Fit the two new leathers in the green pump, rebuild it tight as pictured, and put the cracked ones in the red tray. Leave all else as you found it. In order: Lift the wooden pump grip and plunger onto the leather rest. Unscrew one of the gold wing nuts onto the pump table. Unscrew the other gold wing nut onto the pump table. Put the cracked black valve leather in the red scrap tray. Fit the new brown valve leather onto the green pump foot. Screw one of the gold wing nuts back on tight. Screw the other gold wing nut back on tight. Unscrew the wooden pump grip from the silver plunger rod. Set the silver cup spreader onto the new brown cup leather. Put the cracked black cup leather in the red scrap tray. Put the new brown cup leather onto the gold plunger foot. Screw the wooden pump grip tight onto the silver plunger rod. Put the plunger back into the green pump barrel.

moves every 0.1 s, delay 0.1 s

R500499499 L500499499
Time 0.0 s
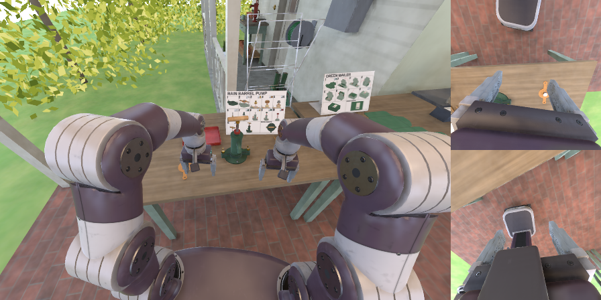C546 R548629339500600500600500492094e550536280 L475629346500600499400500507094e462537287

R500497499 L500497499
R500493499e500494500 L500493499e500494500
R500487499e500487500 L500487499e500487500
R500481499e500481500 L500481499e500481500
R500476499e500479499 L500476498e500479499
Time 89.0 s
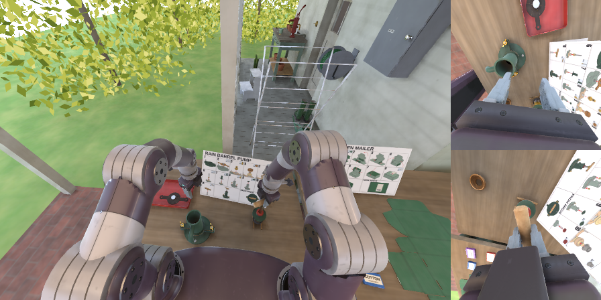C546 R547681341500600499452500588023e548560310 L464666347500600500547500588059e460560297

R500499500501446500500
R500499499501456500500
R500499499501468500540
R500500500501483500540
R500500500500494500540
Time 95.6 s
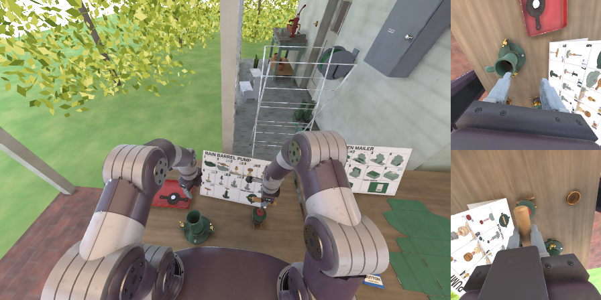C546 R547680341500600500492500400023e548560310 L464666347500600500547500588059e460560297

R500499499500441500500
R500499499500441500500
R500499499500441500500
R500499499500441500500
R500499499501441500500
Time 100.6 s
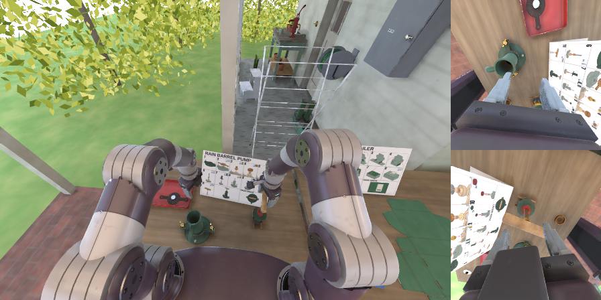C546 R547672341500600500528500404070e548555304 L464666347500600500547500588059e460560297

R500500498500557500500
R500500498500558500500
R500503499501558500500
R500509499501556500500
R500517499500546500500
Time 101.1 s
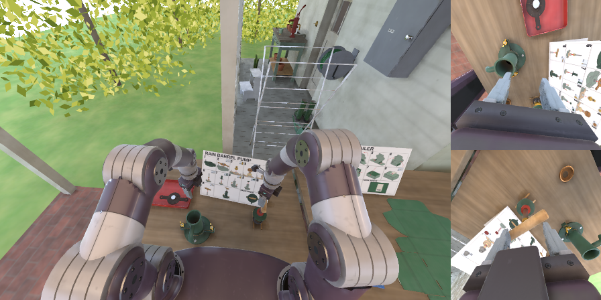C546 R547673341500600500430500428070e548555305 L464666347500600500547500588059e460560297

R500522499500534500500
R500515499500518500500
R500505499501506500460
R500499499501500500460
R500499499501499500460
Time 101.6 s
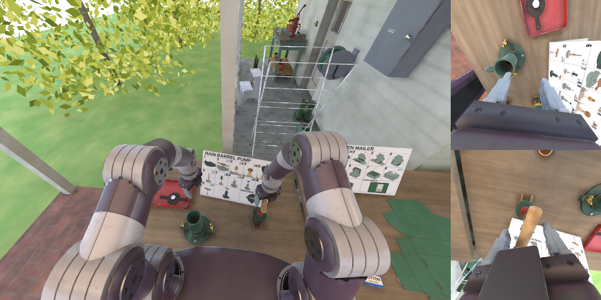C546 R547680341500600499404500472058e548560309 L464666347500600500547500588059e460560297

R500499499500500500470
hold
hold
hold
hold
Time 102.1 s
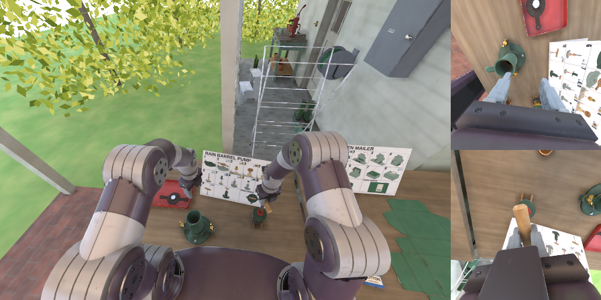C546 R547680341500600500404500472023e548560309 L464666347500600500547500588059e460560297

R500499498500476500500
R500499499500452500500
R500499499500441500500
R500499499500441500500
R500499499500441500500
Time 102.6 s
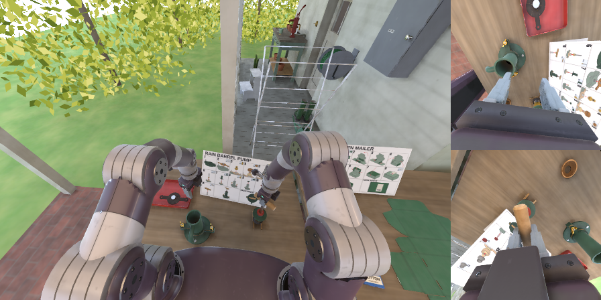C546 R547680341500600500441500419023e548560309 L464666347500600500547500588059e460560297

R500499499500441500500
R501499499500441500500
R501499499501440500500
R500499499501441500500
R500499500501441499500
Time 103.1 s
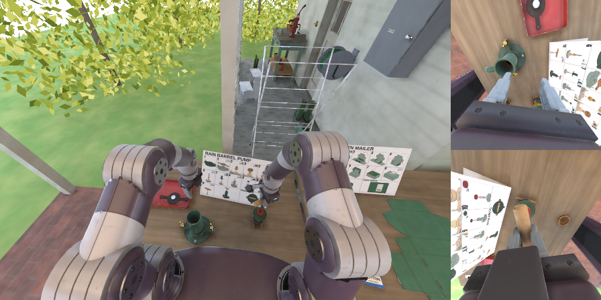C546 R547680341500600500544500410023e548560309 L464666347500600500547500588059e460560297

R500499500500441499500
R500499500501440500500
R501499500501440500500
R501499500501441500500
R500499500501441500500
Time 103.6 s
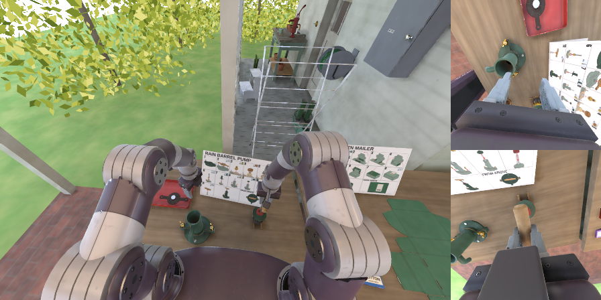C546 R547680341500600499600500497023e548560309 L464666347500600500547500588059e460560297

R500499500501441500500
R500499500501441500500
R499499500501441500500
R499499499501440500500
R499499499501441500500
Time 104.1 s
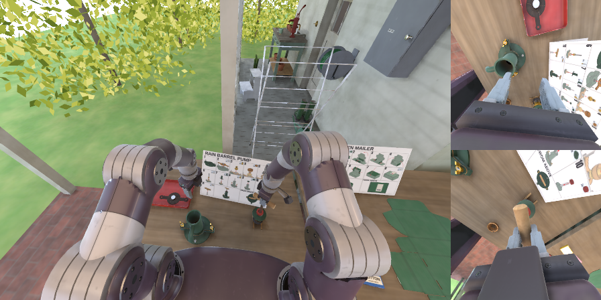C546 R547680341500600499551501586023e548560309 L464666347500600500547500588059e460560297

R500499499501441501500
R500499500501441501500e501498503 Le500501500
R500499499501441500500
R499499499501441500500
R499499499501441500500
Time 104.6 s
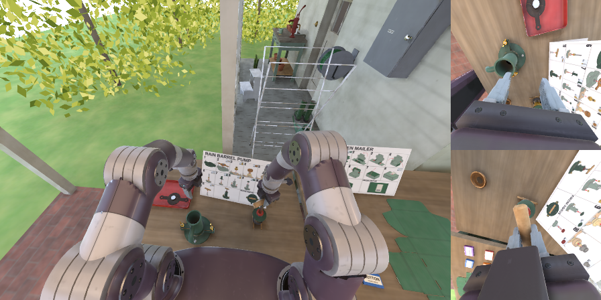C546 R547680341500600499448501585023e548561310 L464667347500600500547500588059e460561297

R499499499500442500500
R500499499500452501500
R500499499500466501540
R500499499500482501540
R500499499501493500538
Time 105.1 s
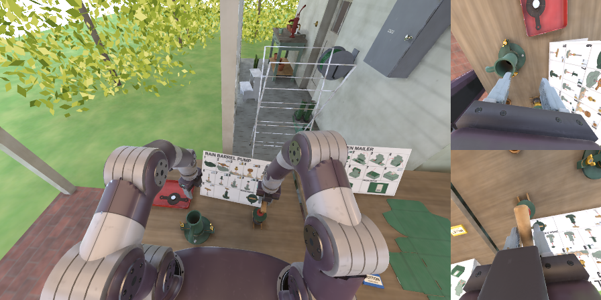C546 R547680341500600499402500519047e548560310 L464667347500600500547500588059e460561297

R500499499501499500500
hold
hold
R500498499500502500500
R500489499500508500500
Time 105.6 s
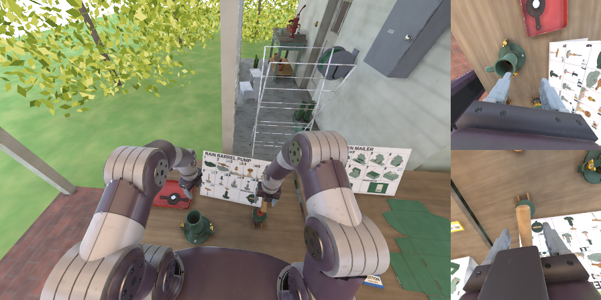C546 R547680341500600500401500517070e548560309 L464667347500600500547500588059e460561297

R500480499500517500500
R500479499500533500500
R500484499500547501500
R500491499500553501500
R500497499499555500500
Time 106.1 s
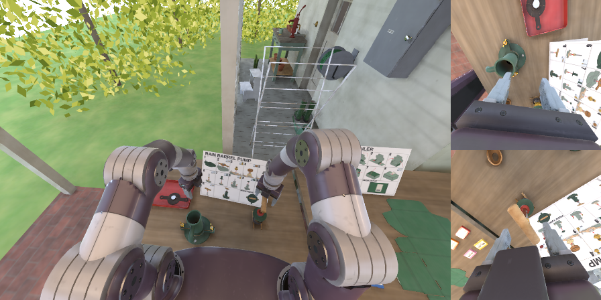C546 R547672341500600501425499566070e548555305 L464667347500600500547500588059e460561297

R500500499499555500500
R500500499500554500500
R500499499500554500500
R500499499500555500500
R500499499500555500500
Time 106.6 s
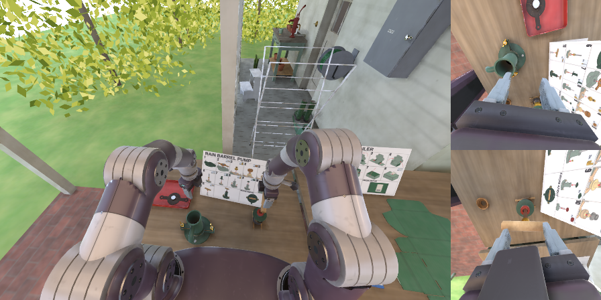C546 R547672341500600500514500599070e548555305 L464667347500600500547500588059e460561297

R500499499500554500500
R500499499500554501500
R500500499500555501500
R500504499500555500500
R500509499500552500500
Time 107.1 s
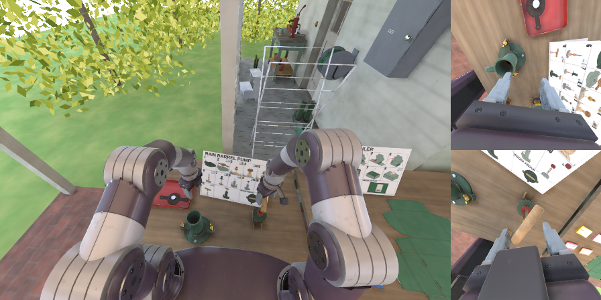C546 R547672341500600500591500542070e548555305 L464667347500600500547500588059e460561297

R500517499500544500500
R500522499500533500500
R500516499500518500500
R500505499501506500460
R500499499501500500460
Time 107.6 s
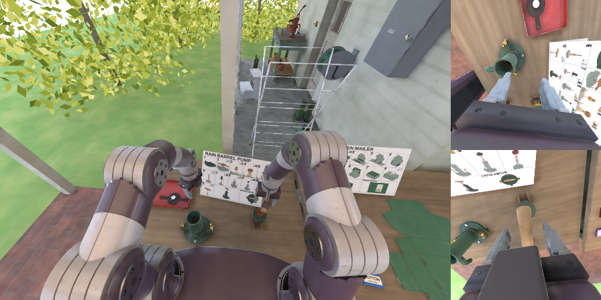C546 R547681341500600500599500483070e548560309 L464667347500600500547500588059e460561297

R500499498500499500460
R500499499500500500467
hold
hold
R500499499500496500500
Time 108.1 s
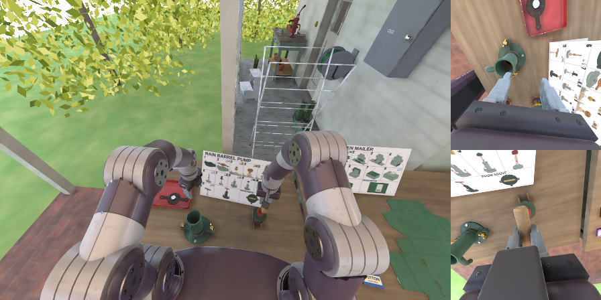C546 R547680341500600500599500483023e548560310 L464667347500600500547500588059e460561297

R500499499500476500500
R500499499500454500500
R500499499500442500500
R500499499500442500500
R500499499500453500500
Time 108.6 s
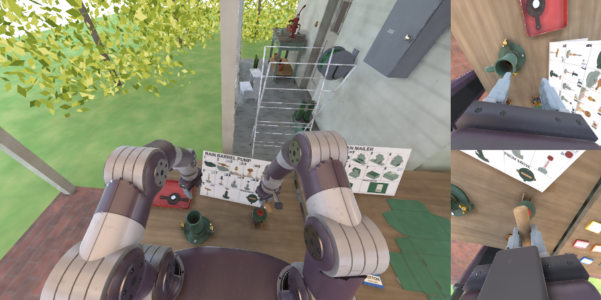C546 R547680341500600500588500548023e548560310 L464667347500600500547500588059e460561297

R500499499500466500500
R500499499500481500500
hold
hold
hold
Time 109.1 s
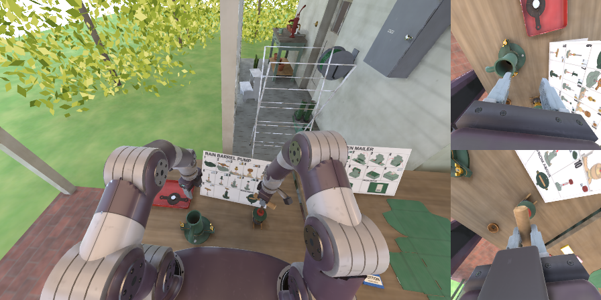C546 R547680341500600500561500580023e548560310 L464667347500600500547500588059e460561297

R500489499 L516507497499505499483
R503480499 L532515496498509499500
R517474498 L547521494497513499500
R533474496 L555523493497516499500
R545483495e513491489 L559524492496517498500e532516521
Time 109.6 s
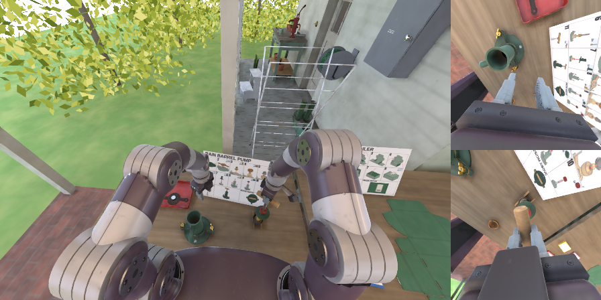C546 R551673340500600500561501579023e550556306 L479674345500600496560503580042e466564301

R552495495e527499495 L560524492496517497500
R554505495e531507502 L560525492496517497500
R552507496e531509503 L559525493497516496500
R544507495e526508503 L559526493497516496500
R533505495 L558526492497517496500
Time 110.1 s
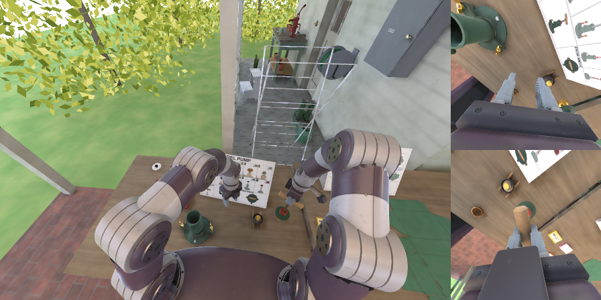C546 R577673338499600500561501579023e564555303 L509687343501599489581506558042e483575309

R518502497 L557527492497517495500
R506499499 L557528492497516495500
L554531493497516495500
L550535493497516494500
L536537495498512495500e524542507
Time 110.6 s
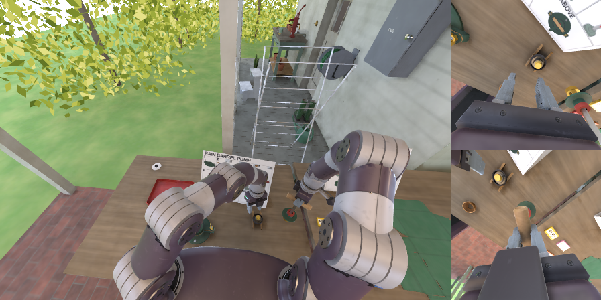C546 R584675338500600500561500579023e569557304 L538702340502598482595504531042e501595313

L520535497499508496500
L507522498
L501507498500501498500
L499500499
hold
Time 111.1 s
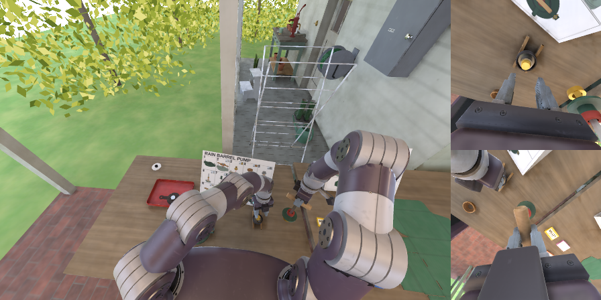C546 R584675338500600500561500579023e569557304 L546714339504598479598501522042e508609315

hold
hold
hold
hold
R497497499 L497499498
hold
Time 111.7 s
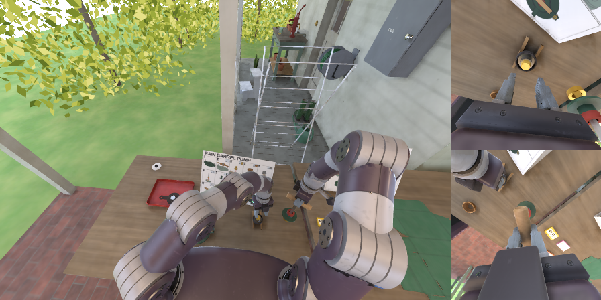C546 R584675338500600500561500579023e569557304 L546714339504598479598500522042e508610315

hold
hold
L498511501
L496524501
L495529500
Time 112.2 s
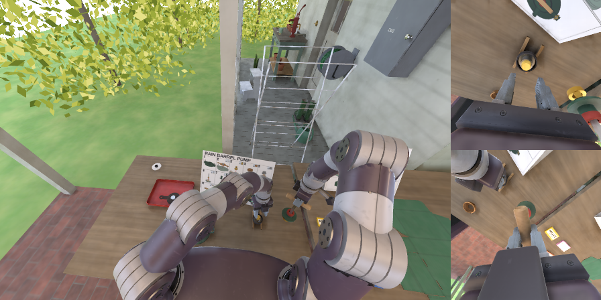C546 R583675338500600500561500579023e569557304 L545715339504598479598500522042e508611315

L497526500
L499520500
L499513499
L499507498
L499502499
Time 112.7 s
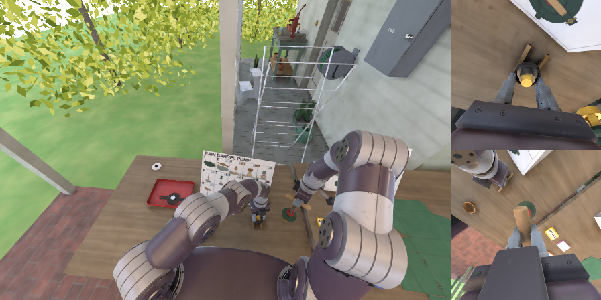C546 R583675338500600500561500579023e569557304 L544728339504598479598501522042e508623316

hold
L499498500501500500460
L499498499500500500460
L499499499500500500469
hold
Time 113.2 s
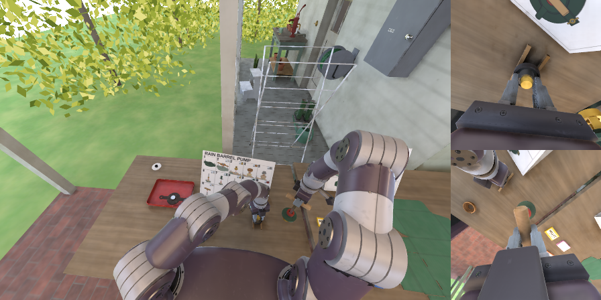C546 R583675338500600500561500579023e569557304 L544729340504598479598500522031e508623316

hold
hold
L499492499
L499484499
L499476499
L498471495500501500500
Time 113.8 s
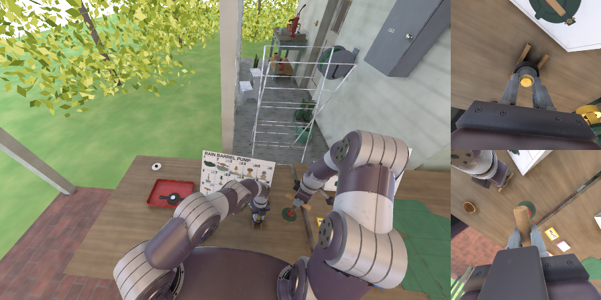C546 R583675338500600500561501579023e569557304 L545726340504598480598500522031e508620316

L495467479500503500500
L491467460499506500500
L489476446499507501500
L488486440499507501500
L487494437499507500500
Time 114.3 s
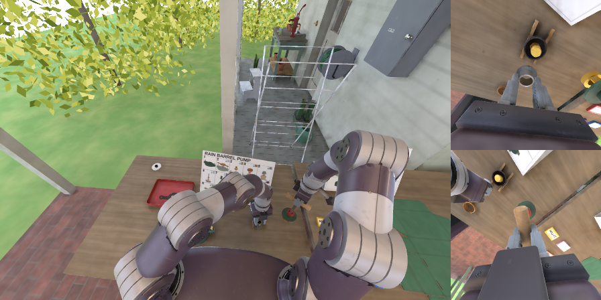C546 R583675338500600500561501579023e569557304 L542711326503598480599500515031e508600308

L487499437499507500500
L486506437499508500500
L487512440499507500500
L490520454499506500500
L494526472499504500500
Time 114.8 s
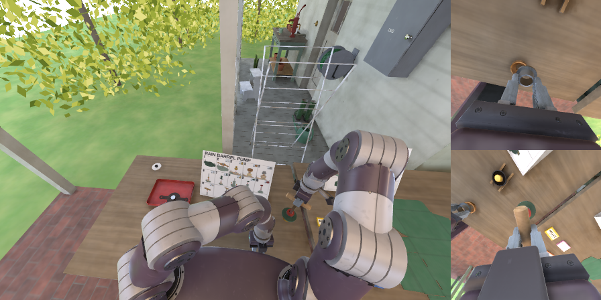C546 R583675338500600500561501579023e569557305 L537713295501598480600500503031e510593292

L496522487499502500500
L498514495
L499506499
L499503499
L499501499
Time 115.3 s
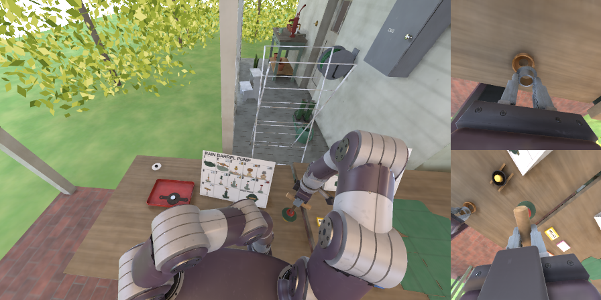C546 R583675338500600500561501579023e569557305 L535722287499598479600500499031e512601289

hold
hold
hold
L494509499
L490518499
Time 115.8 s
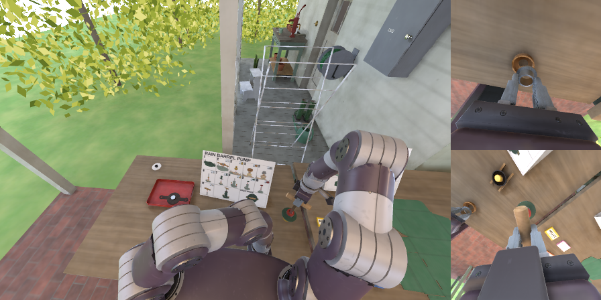C546 R583675338500600500561500579023e569557305 L535723287500598479600500499031e512601289

L491522499
L496519500
L499514500
L500510499
hold
